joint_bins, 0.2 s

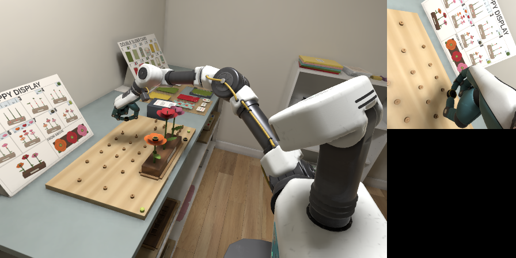R joints -35 140 54 -7 45 120, 659 -472 145, -1 -23 -97, 93 35 -9, 7, tips 17 32 106, 18 62 107, 6 44 66, -10 42 59, -22 41 54. Torso joints 178. Base. Camera 269 330 618, 12 -86 -49, -97 -20 11

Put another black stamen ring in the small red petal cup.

128 128 128 128 128 128 12 128 128 128 128 128 128 128 128 128 128 128 128 128 128 128 128 145 163 112
